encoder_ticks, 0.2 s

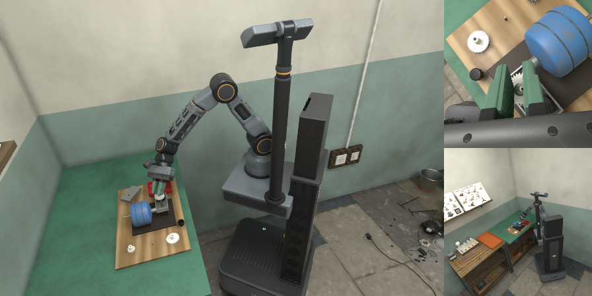R joints -38 24 113 72 42 62, 368 391 151, -11 72 -69, 99 16 1, 14. Torso joints 488. Base. Camera -269 1034 931, 38 -74 -56, -91 -42 -6
1616,2322,3335,2864,2522,2756,14,488,0,0,2048

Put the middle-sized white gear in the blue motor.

1616,2338,3335,2873,2516,2742,0,488,0,0,2048
